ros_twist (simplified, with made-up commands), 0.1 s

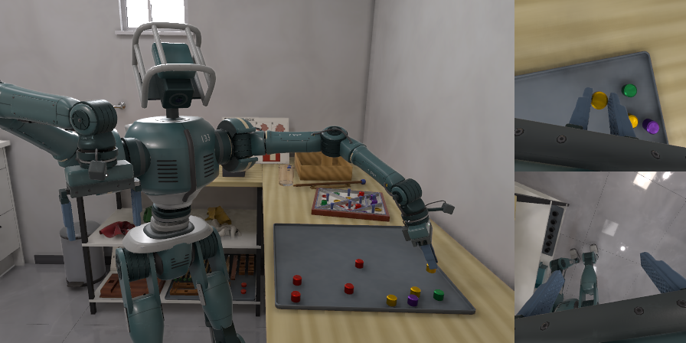R 383 -291 291, 0 0 -100, 0 -100 0, 110. L 617 497 79, 37 20 -91, 49 -87 0, 24. Base. Camera 1091 -431 583, -79 55 -26, 57 82 1

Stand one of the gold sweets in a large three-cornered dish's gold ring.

right_twist: {linear: {x: 0.000, y: 0.000, z: 0.000}, angular: {x: 0.00, y: 0.00, z: 0.00}}
right_gripper: {position: 0.110}
left_twist: {linear: {x: -0.188, y: 0.106, z: 0.065}, angular: {x: 0.01, y: -0.01, z: 0.18}}
left_gripper: {position: 0.023}
cmd_vel: {linear: {x: 0.000, y: 0.000}, angular: {z: 0.00}}
